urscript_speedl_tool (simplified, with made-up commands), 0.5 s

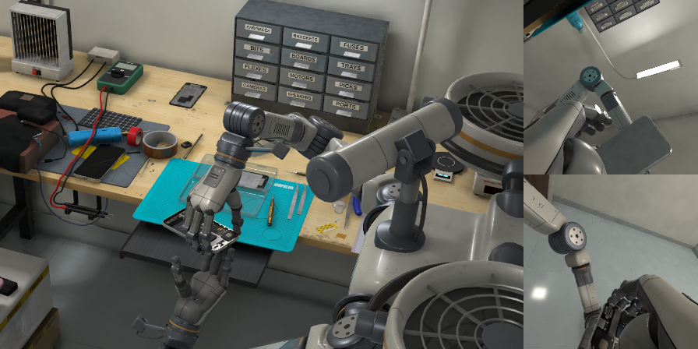R -13 964 1214, 14 98 -10, -66 2 -75, 65, tips 15 8 125, 21 87 125, 4 88 125, -12 88 122, -27 85 109. L -62 1017 1245, -9 -99 7, -64 1 -77, 87, tips 15 4 124, 21 -98 125, 4 -98 125, -12 -99 122, -28 -99 105. Camera 1894, 4 56 83, 100 -6 0

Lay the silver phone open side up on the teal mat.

right: speedl(in_tool([-0.068, -0.108, -0.020, 0.00, -0.14, -0.19]), a=5)
right: rq_move(121)
right: set_thumb([0.000, 0.000, 0.000])
right: set_index([0.000, 0.000, 0.000])
right: set_middle([0.000, 0.000, 0.000])
right: set_ring([0.000, 0.000, 0.000])
right: set_little([0.000, 0.000, 0.000])
left: speedl(in_tool([-0.028, 0.074, -0.040, 0.00, 0.00, 0.00]), a=5)
left: rq_move(23)
left: set_thumb([0.000, 0.000, 0.000])
left: set_index([0.000, 0.000, 0.000])
left: set_middle([0.000, 0.000, 0.000])
left: set_ring([0.000, 0.000, 0.000])
left: set_little([0.000, 0.000, 0.000])
